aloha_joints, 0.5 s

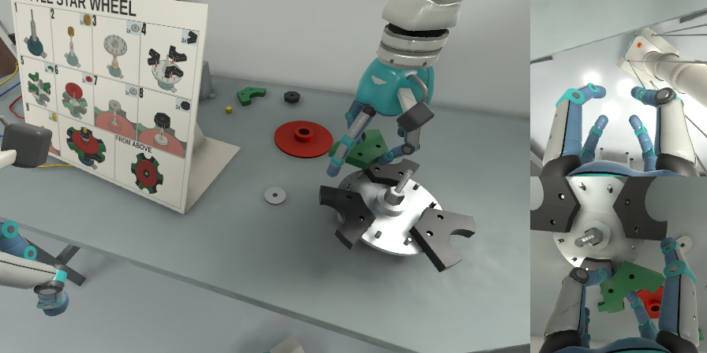R joints 47 72 -72 129 -112 77 -115, 304 -304 106, -3 -2 -100, 100 8 -3, 30, tips 0 -22 123, 76 0 122, 0 21 122, -77 0 122. L joints 76 39 -93 128 -110 75 2, 281 114 129, 0 0 -100, -25 -97 0, 50, tips 0 31 123, 32 0 123, 0 -32 123, -31 0 123. Torso joints 588. Base. Head -29 47. Camera 146 -38 332, 60 -33 -73, -48 -88 0
[1.335, 0.684, -1.626, 2.227, -1.916, 1.308, 0.037, 0.39, 0.000, 0.031, 0.123, 0.032, 0.000, 0.123, 0.000, -0.032, 0.123, -0.031, 0.000, 0.123, 0.821, 1.255, -1.253, 2.256, -1.963, 1.335, -2.012, 0.24, 0.000, -0.022, 0.123, 0.076, 0.000, 0.122, 0.000, 0.021, 0.122, -0.077, 0.000, 0.122, 0.588, 0.000, 0.000, 0.000, -0.501, 0.819]

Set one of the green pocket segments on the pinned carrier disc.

[1.335, 0.684, -1.625, 2.228, -1.916, 1.308, 0.038, 0.40, 0.000, 0.031, 0.123, 0.032, 0.000, 0.123, 0.000, -0.031, 0.123, -0.032, 0.000, 0.123, 0.835, 1.174, -1.311, 2.253, -2.019, 1.347, -2.203, 0.12, 0.000, -0.008, 0.117, 0.076, 0.000, 0.122, 0.000, 0.001, 0.112, -0.076, 0.000, 0.122, 0.588, 0.000, 0.000, 0.000, -0.501, 0.819]
